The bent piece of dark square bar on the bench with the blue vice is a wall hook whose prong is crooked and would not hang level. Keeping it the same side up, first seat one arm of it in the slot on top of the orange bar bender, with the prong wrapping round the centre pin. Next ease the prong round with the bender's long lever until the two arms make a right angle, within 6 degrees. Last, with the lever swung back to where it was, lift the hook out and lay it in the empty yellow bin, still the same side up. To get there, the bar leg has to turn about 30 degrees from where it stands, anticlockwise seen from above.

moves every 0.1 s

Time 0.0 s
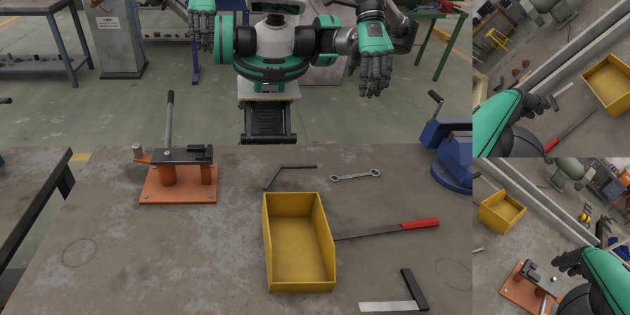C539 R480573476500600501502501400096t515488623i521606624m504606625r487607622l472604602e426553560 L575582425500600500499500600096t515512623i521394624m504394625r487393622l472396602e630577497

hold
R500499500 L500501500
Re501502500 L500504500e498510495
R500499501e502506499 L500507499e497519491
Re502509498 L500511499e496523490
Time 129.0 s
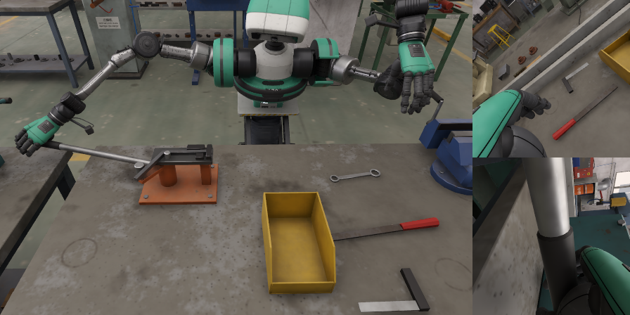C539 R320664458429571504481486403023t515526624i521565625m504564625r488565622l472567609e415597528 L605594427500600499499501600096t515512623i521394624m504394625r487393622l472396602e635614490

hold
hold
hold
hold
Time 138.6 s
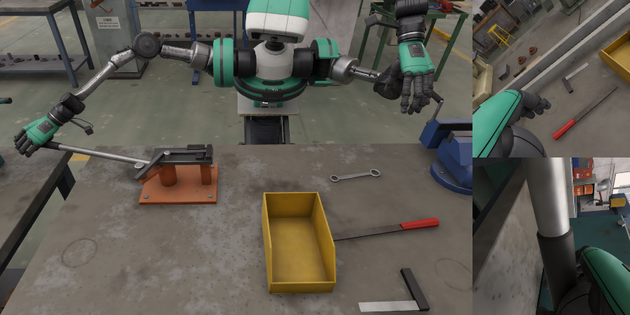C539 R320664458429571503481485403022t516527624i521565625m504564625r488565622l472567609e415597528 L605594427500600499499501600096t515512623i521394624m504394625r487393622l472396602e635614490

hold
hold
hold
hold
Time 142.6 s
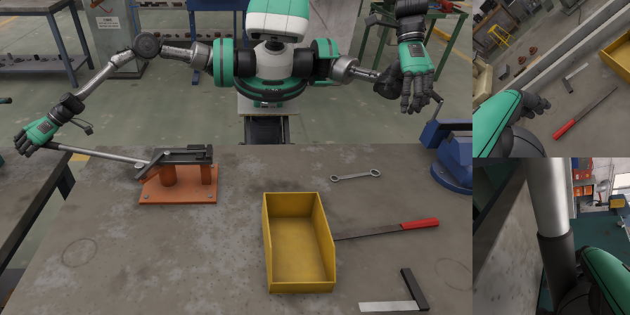C539 R319663457429571502482485403024t515526625i521565625m504564625r488565622l472567609e415598528 L605594427500600499499501600096t515512623i521394624m504394625r487393622l472396602e635614490

hold
hold
hold
hold
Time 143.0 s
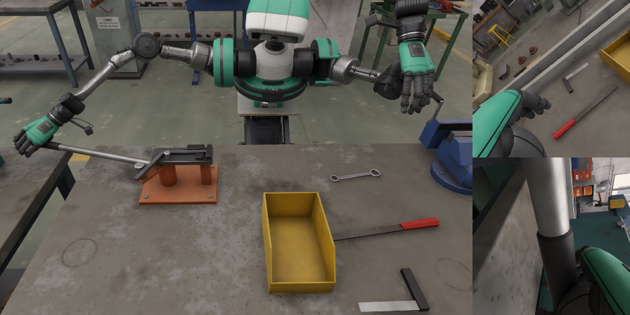C539 R319663457429570502482485403024t515526625i521565625m504564625r488565622l472567609e415598528 L605594427500600499499501600096t515512623i521394624m504394625r487393622l472396602e635614490

hold
hold
hold
hold
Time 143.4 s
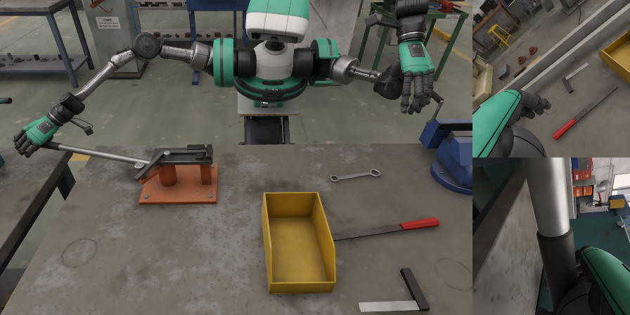C539 R319663457429570502482485403024t515526625i521565625m504564625r488565622l472567609e415598528 L605594427500600499499501600096t515512623i521394624m504394625r487393622l472396602e635614490

Rt501528492
hold
hold
hold
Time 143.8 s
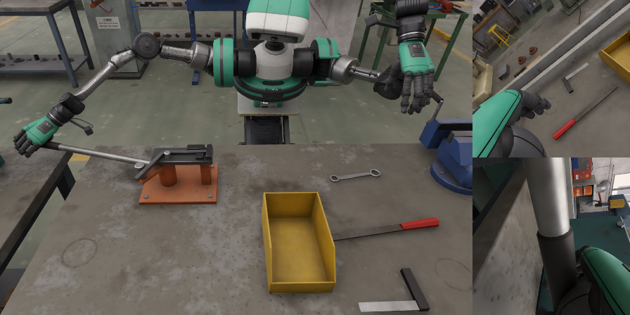C539 R319663457429570502482485403023t515526624i521565625m504564625r488565622l472567609e415598528 L605594427500600499499501600096t515512623i521394624m504394625r487393622l472396602e635614490

hold
hold
R504498483
hold
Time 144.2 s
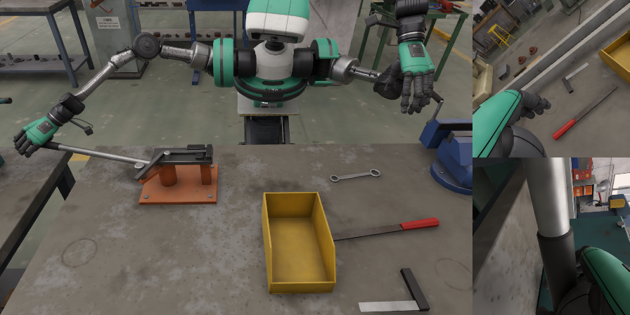C539 R319663457429570502482485403023t515527624i521565625m504564625r488565622l472567609e415598528 L605594427500600499499501600096t515512623i521394624m504394625r487393622l472396602e635614490

hold
hold
hold
hold
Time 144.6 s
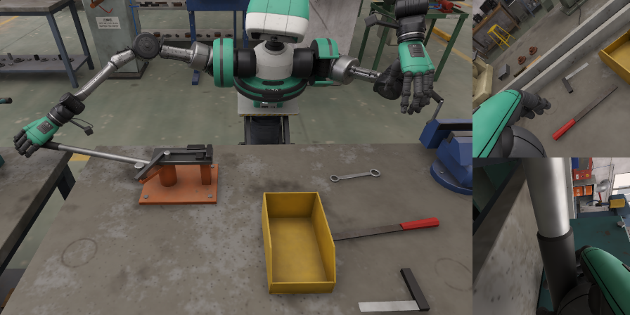C539 R319664457429571502482485403023t515527624i521565625m504564625r488565622l472567609e415597528 L605594427500600499499501600096t515512623i521394624m504394625r487393622l472396602e635614490

hold
hold
hold
hold
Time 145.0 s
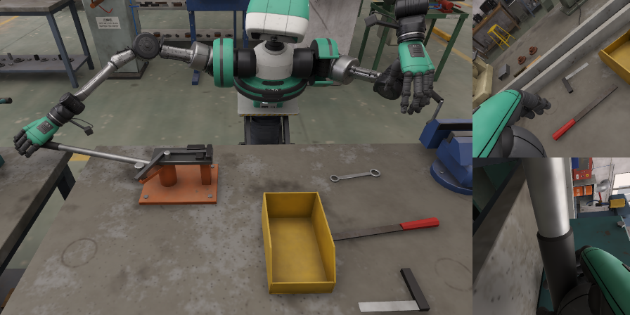C539 R319664457429571502482485403023t515527624i521565625m504564625r488565622l472567609e415597527 L605594427500600499499501600096t515512623i521394624m504394625r487393622l472396602e635614490

hold
hold
hold
hold
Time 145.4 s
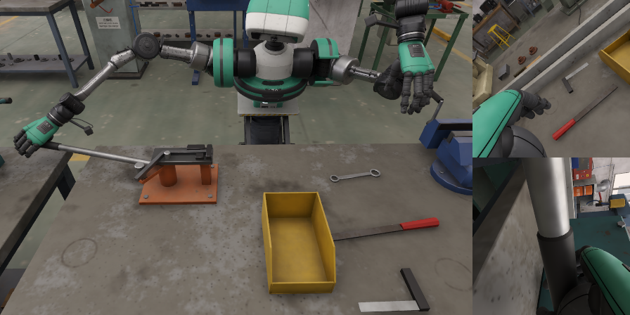C539 R319664457429571502482485403022t515527624i521565625m504564625r488565622l472567609e415597527 L605594427500600499499501600096t515512623i521394624m504394625r487393622l472396602e635614490

hold
hold
hold
hold
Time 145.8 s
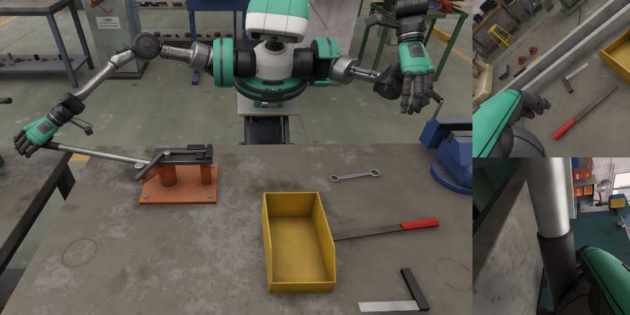C539 R319664457429571502482485403022t515527624i521565625m504564625r488565622l472567609e415597527 L605594427500600499499501600096t515512623i521394624m504394625r487393622l472396602e635614490

hold
R503497483
Rt502526493
hold
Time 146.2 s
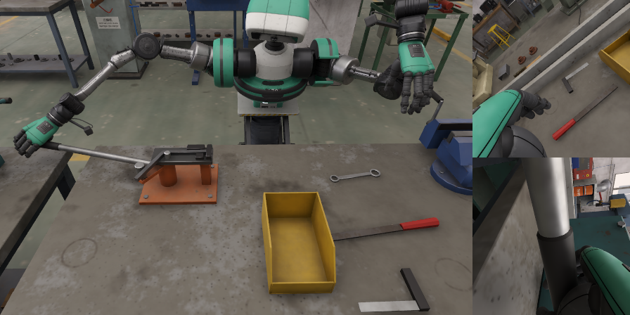C539 R319664457429571503482485403022t515527624i521565625m504564625r488565622l472567609e415597527 L605594427500600499499501600096t515512623i521394624m504394625r487393622l472396602e635614490

hold
hold
hold
hold
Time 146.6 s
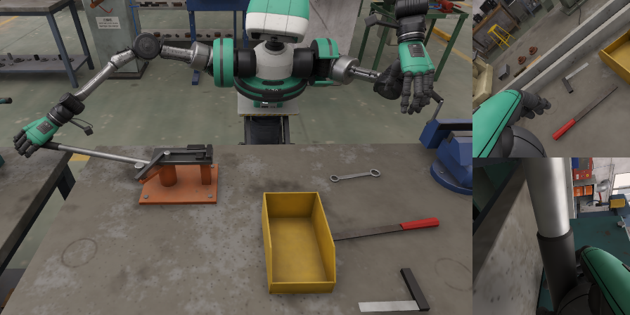C539 R319664457429571502482485403023t515527624i521565625m504564625r488565622l472567609e415597527 L605594427500600499499501600096t515512623i521394624m504394625r487393622l472396602e635614490

hold
hold
R504498483
hold
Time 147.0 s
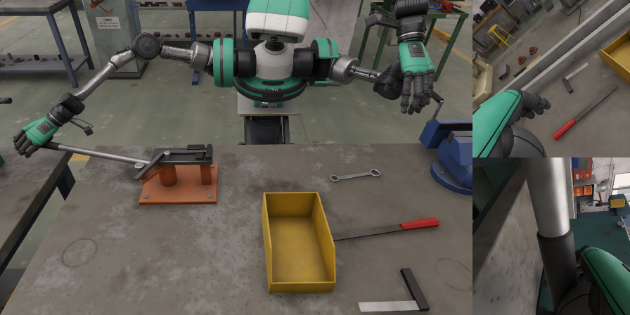C539 R319663457429570502482485403023t515527624i521565625m504564625r488565622l472567609e415598527 L605594427500600499499501600096t515512623i521394624m504394625r487393622l472396602e635614490

hold
hold
hold
hold
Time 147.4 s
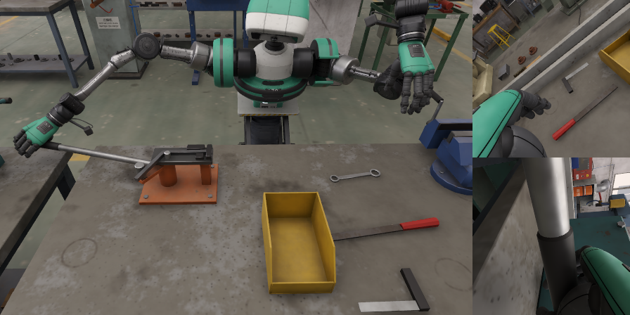C539 R319664457429571502482485403023t515527624i521565625m504564625r488565622l472567609e415597527 L605594427500600499499501600096t515512623i521394624m504394625r487393622l472396602e635614490

hold
hold
R503497482
hold
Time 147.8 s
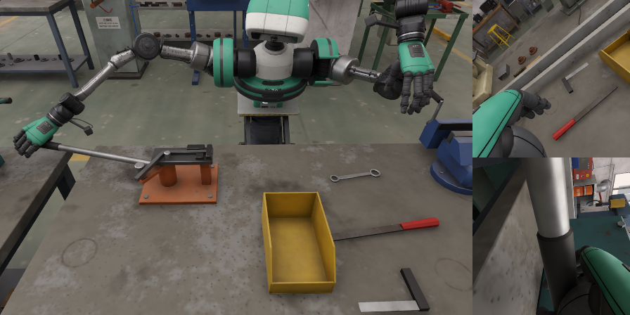C539 R319664457429571502482485403023t515527624i521565625m504564625r488565622l472567609e415597526 L605594427500600499499501600096t515512623i521394624m504394625r487393622l472396602e635614490

hold
hold
hold
hold
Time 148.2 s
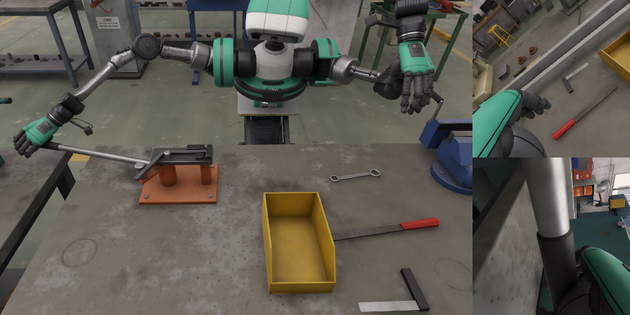C539 R319663457429571502482485403023t515526624i521565625m504564625r488565622l472567609e415597526 L605594427500600499499501600096t515512623i521394624m504394625r487393622l472396602e635614490

hold
hold
hold
R504498483502503501500
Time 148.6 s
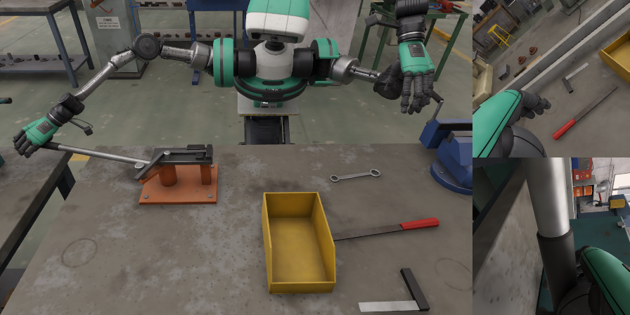C539 R319663457429570502482485403023t515526624i521565625m504564625r488565622l472567609e415598526 L605594427500600499499501600096t515512623i521394624m504394625r487393622l472396602e635614490

hold
Rt501526494
hold
hold
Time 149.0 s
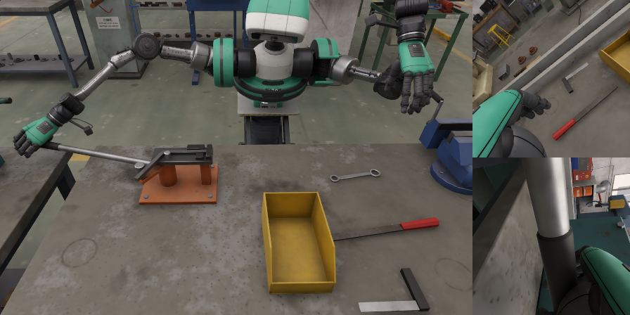C539 R319663457429571502482485403024t515525624i521565625m504564625r488565622l472567609e415598527 L605594427500600499499501600096t515512623i521394624m504394625r487393622l472396602e635614490

R503498483t501527493
hold
hold
hold
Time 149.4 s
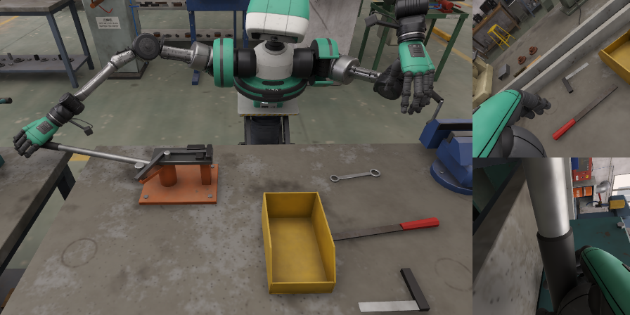C539 R319663457429571502482485403024t515525624i521565625m504564625r488565622l472567609e415598526 L605594427500600499499501600096t515512623i521394624m504394625r487393622l472396602e635614490

Rt502528493
hold
hold
hold
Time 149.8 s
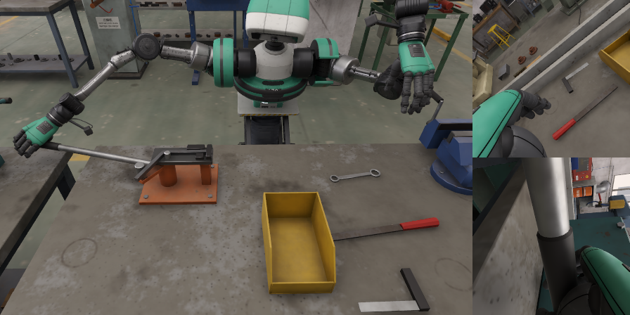C539 R319663457429571502482485403024t515525624i521565625m504564625r488565622l472567609e415598526 L605594427500600499499501600096t515512623i521394624m504394625r487393622l472396602e635614490

hold
hold
R503498483
hold
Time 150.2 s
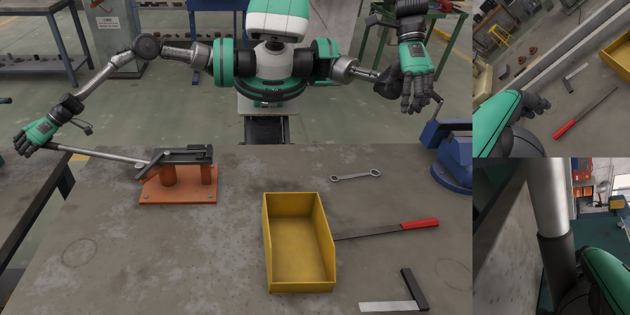C539 R319664457429571502482485403024t515525624i521565625m504564625r488565622l472567609e415598526 L605594427500600499499501600096t515512623i521394624m504394625r487393622l472396602e635614490

hold
hold
hold
hold
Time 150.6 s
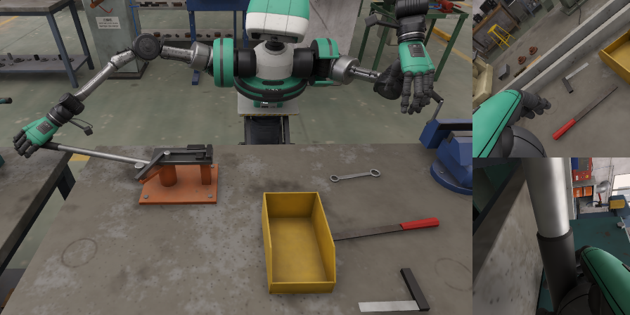C539 R319664457429571502482485403024t515525624i521565625m504564625r488565622l472567609e415598526 L605594427500600499499501600096t515512623i521394624m504394625r487393622l472396602e635614490

hold
hold
hold
R503497482
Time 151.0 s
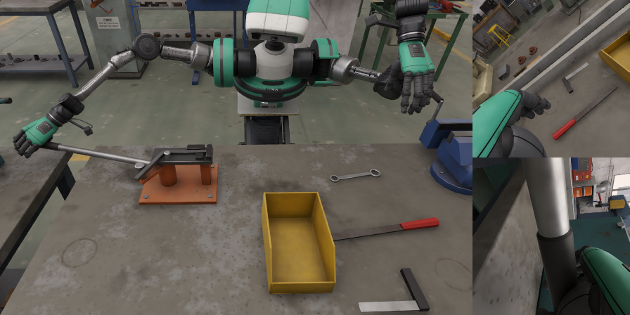C539 R319664457429571502482485403024t515526624i521565625m504564625r488565622l472567609e415598526 L605594427500600499499501600096t515512623i521394624m504394625r487393622l472396602e635614490

hold
hold
hold
R504498483502503501500
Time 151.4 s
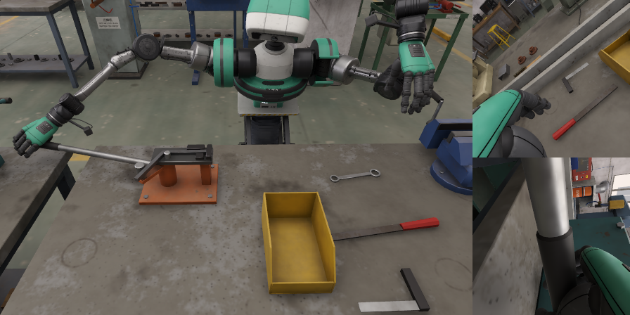C539 R319663456429570502483485403024t515525625i521565625m504564625r488565622l472567609e415598526 L605594427500600499499501600096t515512623i521394624m504394625r487393622l472396602e635614490

Rt501529492
R499504494501500500500t501527493i500502500m500502500r500502500l500502500
hold
R498503493t501525493
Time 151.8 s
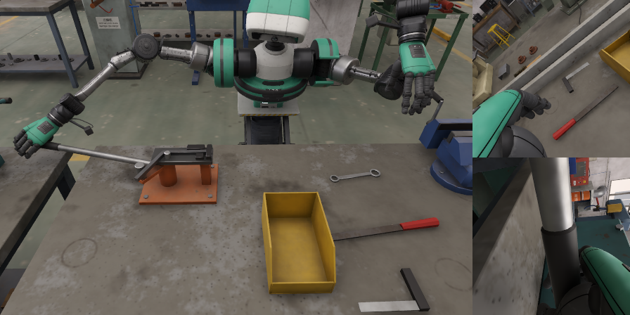C539 R319664457429570498486483403019t516532623i521566625m504566625r488566622l472569609e414599529 L605595426500600500498500600096t515512623i521394624m504394625r487393622l472396602e635614490

R499501491t500520494
R499501492t500519495
R499501492503504500500t500504500i500499500m500499500r500496500l500495500
R499501491505506501500i500496499m500498499r500494500l500494500
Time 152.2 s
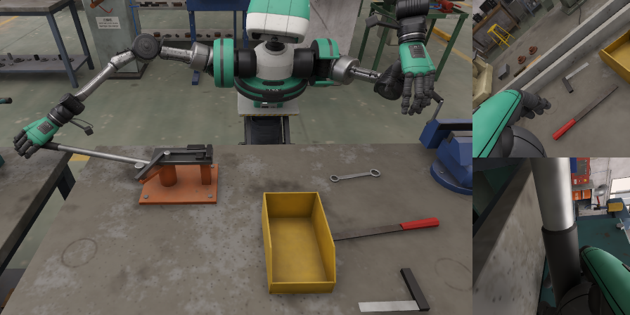C539 R319664457429571500484484403019t516532623i521566625m504566625r488566622l472568609e414599529 L605595426500600500499500600096t515512623i521394624m504394625r487393622l472396602e635614490

R500501490506506501500t500508498i500494499m500496499
R500502490504505500500t500514496i499494498
Rt500513497
hold
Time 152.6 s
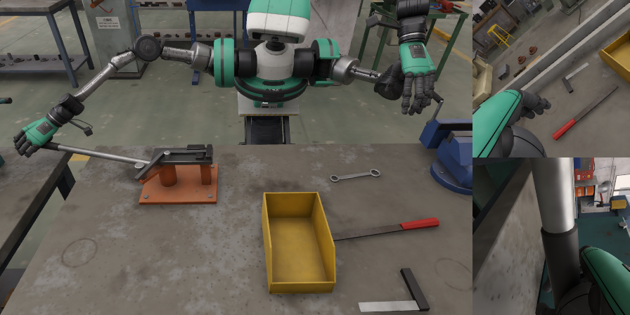C539 R319664457428570503482486403016t518530623i521560624m504563624r488561622l472563609e415598525 L605595426500600500499500600096t515512623i521394624m504394625r487393622l472396602e635614490

R501502491t499512497i500499500
hold
hold
hold
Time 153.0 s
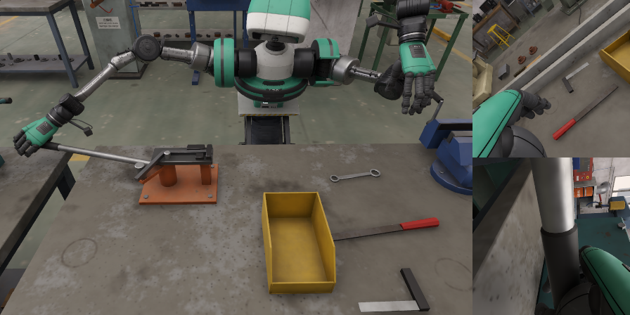C539 R319664457428569502483486402016t519530623i520559623m504562624r488561622l472563609e415599526 L605595426499600500499500600096t515512623i521394624m504394625r487393622l472396602e635614490

R501503492t498513497
hold
hold
hold
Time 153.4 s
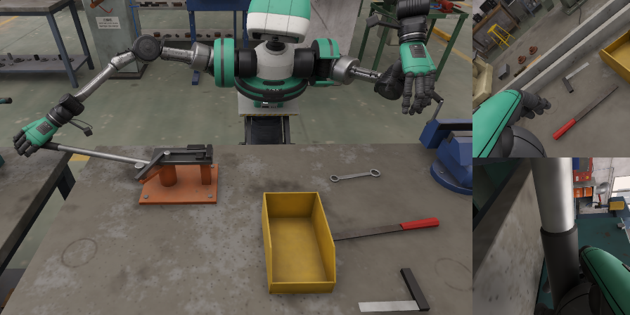C539 R318664457428569502483485402016t519529623i520559623m504562624r488561622l472563609e415599527 L605595426499600500499500600096t515512623i521394624m504394625r487393622l472396602e635614490

hold
hold
Rt497514497
Rm500499499
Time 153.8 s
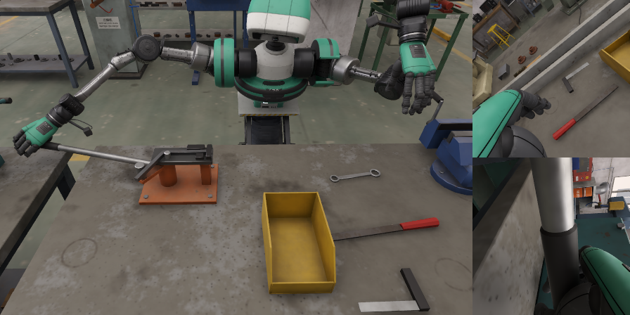C539 R318664457428569502483485403016t519529623i520559623m504562624r488561622l472563609e415599527 L605595426499600500499500600096t515512623i521394624m504394625r487393622l472396602e635614490

hold
hold
R502503492t497515497i500499500
hold
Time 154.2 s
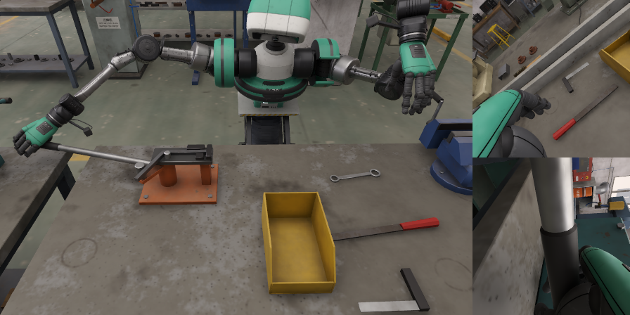C539 R318664457428569502483485403015t519529623i520559623m504561623r488561622l472563609e415599527 L605595426499600500499500600096t515512623i521394624m504394625r487393622l472396602e635614490

hold
hold
hold
hold
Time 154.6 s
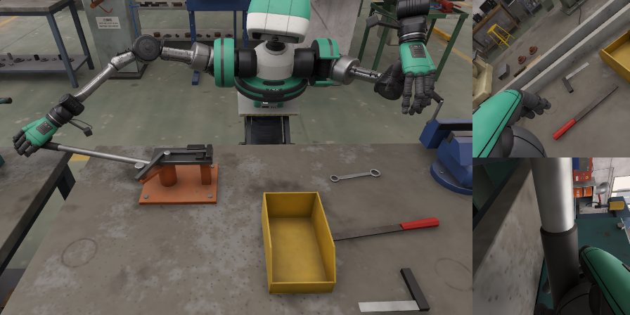C539 R318664457427569502483485403015t519529623i520558623m504561623r488561622l472563609e415599527 L605595426499600500499500600096t515512623i521394624m504394625r487393622l472396602e635614490

Rt497515497
Rt497514497
Ri500501500
R502504492
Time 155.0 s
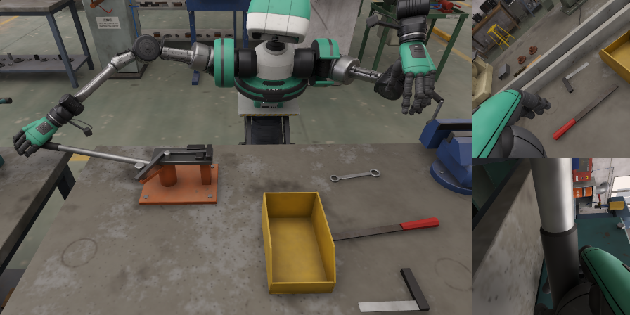C539 R318663457427569502483485403016t519529623i520558623m504561623r488561622l472563609e415599527 L605595426499600500499500600096t515512623i521394624m504394625r487393622l472396602e635614490

hold
Rt497515497
Ri500499500
Rt498516496 L496502494
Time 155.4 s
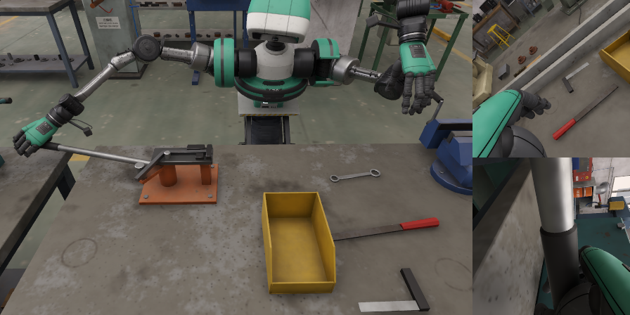C539 R318664456428569502483485403016t519529623i520559623m504561623r488561622l472563609e415599526 L605595426499600500499500600096t515512623i521394624m504394625r487393622l472396602e635614490

R501503491
Rt498515497
hold
Rt497514497
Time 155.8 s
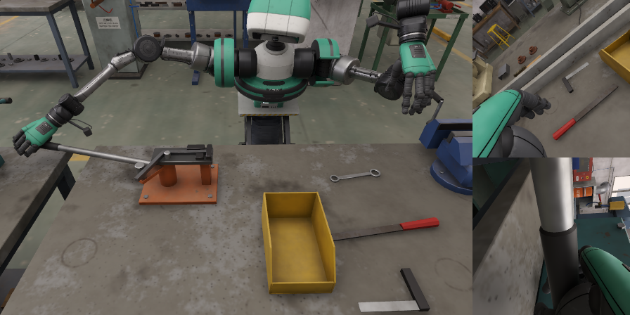C539 R318663456428569502483485403015t520529623i520558623m504561623r488561622l472563609e415599526 L605595427499600500499500600096t515512623i521394624m504394625r487393622l472396602e635614490

hold
R502504492i500501500
Rt497514497
hold
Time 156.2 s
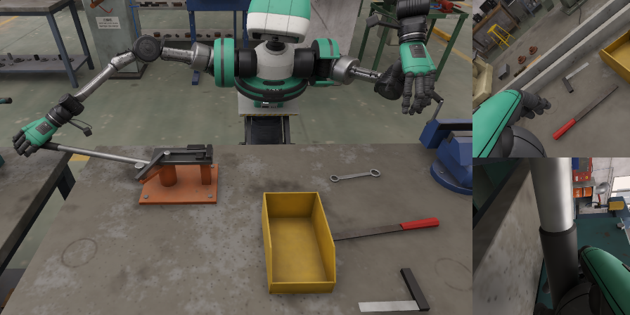C539 R318663456428569502483485403016t520529623i520558623m504561623r488561622l472563609e415599526 L605595426499600499499501600096t515512623i521394624m504394625r487393622l472396602e635614490

Rt497515497
R502504491i500499500
hold
Rt497516497
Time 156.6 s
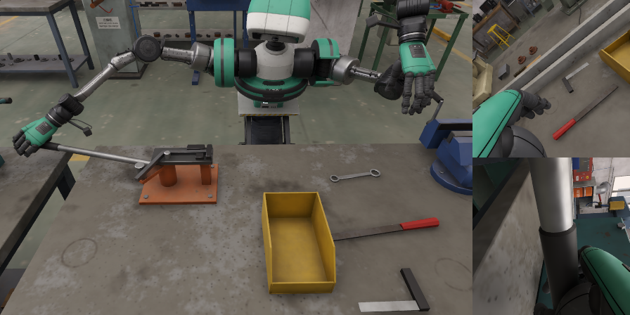C539 R318663456428569502483485403015t520529623i520558623m504561623r488561622l472563609e415599525 L605595426499600499499501600096t515512623i521394624m504394625r487393622l472396602e635614490

Rt497515497
hold
Ri500501500
Rt497515497
